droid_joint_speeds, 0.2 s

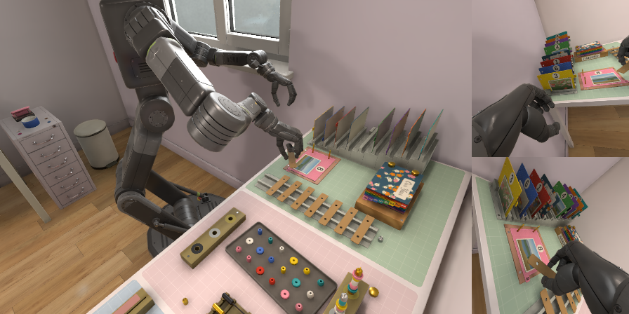R joints 31 66 -72 120 4 -76 90, 375 -342 77, 6 -18 -98, 93 -36 12, 9, tips 15 30 125, 15 64 126, 7 44 74, -10 40 66, -21 39 60. L joints 41 21 -58 86 52 -44 16, 491 -41 115, -6 -37 -93, -80 58 -18, 31, tips 15 -24 124, 21 -70 125, 4 -69 125, -12 -70 122, -28 -72 109. Torso joints 393. Base. Camera 1 -998 644, 21 77 -60, 95 -31 -7

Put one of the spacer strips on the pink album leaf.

[0.20, 0.08, -0.03, -0.34, 0.00, 1.15, -0.78, 1.00, 0.000, 0.000, 0.000, 0.000, 0.000, 0.000, 0.000, 0.000, 0.000, 0.000, 0.000, 0.000, 0.000, 0.000, 0.000, 0.00, 0.00, 0.00, 0.00, 0.00, 0.00, 0.00, 0.68, 0.000, 0.000, 0.000, 0.000, 0.000, 0.000, 0.000, 0.000, 0.000, 0.000, 0.000, 0.000, 0.000, 0.000, 0.000, 0.000, 0.000, 0.000, 0.00]
